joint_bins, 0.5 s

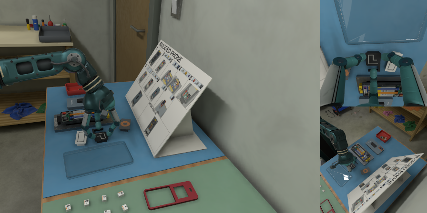R joints 12 11 85 -25 -64 -138, 480 -126 36, 0 0 -100, -66 75 0, 43, tips 0 -30 153, 26 15 153, -26 15 153. Torso joints 775. Base. Camera 192 -693 498, 61 62 -49, 75 -66 9

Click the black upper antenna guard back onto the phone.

127 129 117 124 137 134 75 128 128 128 128 128 128 128 128 128 128 128 128 128
